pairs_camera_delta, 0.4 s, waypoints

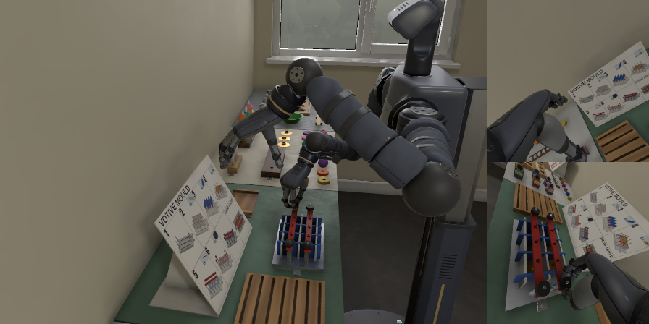R 176 143 1439, 1 91 41, -75 27 -60, 14, tips 10 34 123, 27 62 125, 5 63 125, -10 43 56, -22 41 51. L 21 -1 943, 1 91 41, 98 6 -16, 96, tips 15 12 123, 21 -106 124, 4 -106 125, -13 -107 122, -28 -104 102. Base. Camera 813, -1 -91 -41

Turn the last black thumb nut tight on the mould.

R: position x=+1 y=+1 z=+0 rotation rx=+0.1 ry=+2.5 rz=+1.1 grip=-14 thumb thumb_x=+17 thumb_y=+31 thumb_z=-15 index index_x=-6 index_y=-20 index_z=-8 middle middle_x=+0 middle_y=-19 middle_z=-10 ring ring_x=+0 ring_y=-1 ring_z=+0 little little_x=+1 little_y=-1 little_z=+1 | L: position x=+0 y=-1 z=+0 | base forward=+0 left=+0 turn_left=+0.0
